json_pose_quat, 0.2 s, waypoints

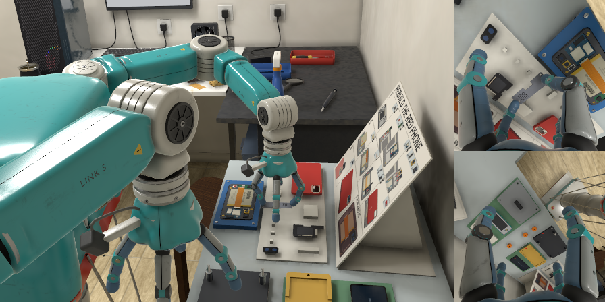R 316 -329 286, 0 0 -100, 0 100 0, 126, tips 0 -73 123, 72 0 123, 0 72 123, -72 0 123. L 473 188 66, 0 -6 -100, -99 12 -1, 54, tips 0 33 123, 83 0 118, 0 -34 123, -85 0 117. Base. Camera 410 -782 687, -4 89 -45, 100 2 -5
{"right": {"position": [0.316, -0.329, 0.286], "rotation": [0.001, 0.001, -1.000, 0.000], "gripper": 0.126, "thumb": [0.000, -0.073, 0.123], "index": [0.072, 0.000, 0.123], "middle": [0.000, 0.072, 0.123], "ring": [-0.072, 0.000, 0.123]}, "left": {"position": [0.473, 0.188, 0.066], "rotation": [0.019, 0.664, -0.747, 0.021], "gripper": 0.054, "thumb": [0.000, 0.033, 0.123], "index": [0.083, 0.000, 0.118], "middle": [0.000, -0.034, 0.123], "ring": [-0.085, 0.000, 0.117]}, "base": [0.000, 0.000, 0.000]}

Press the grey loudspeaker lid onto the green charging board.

{"right": {"position": [0.315, -0.329, 0.285], "rotation": [0.000, 0.001, -1.000, 0.000]}, "left": {"position": [0.444, 0.241, 0.064], "rotation": [0.021, 0.664, -0.747, 0.018], "gripper": 0.039, "thumb": [0.000, 0.029, 0.122], "index": [0.083, 0.000, 0.117], "middle": [0.000, -0.027, 0.121], "ring": [-0.088, 0.000, 0.115]}}
